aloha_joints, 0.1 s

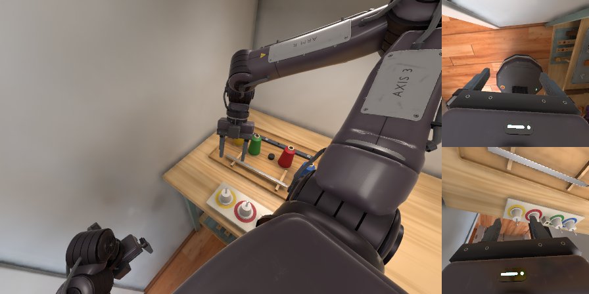R joints -9 129 -1 118 -57 50 7, 352 -334 969, -20 31 -93, -84 -55 0, 63. L joints -9 -5 -17 119 -20 -113 35, 365 84 771, 0 0 -100, 0 -100 0, 110. Torso joints 662. Base. Head -43 45. Camera 113 -57 1376, 51 -48 -71, -68 -73 0
[-0.155, -0.093, -0.305, 2.071, -0.350, -1.971, 0.614, 1.00, -0.156, 2.252, -0.015, 2.055, -0.997, 0.867, 0.123, 0.57, 0.662, 0.000, 0.000, 0.000, -0.752, 0.787]

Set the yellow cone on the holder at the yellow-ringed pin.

[-0.156, -0.092, -0.304, 2.072, -0.351, -1.971, 0.613, 1.00, -0.242, 2.277, -0.045, 1.867, -0.996, 0.927, 0.054, 0.60, 0.662, 0.000, 0.000, 0.000, -0.749, 0.785]
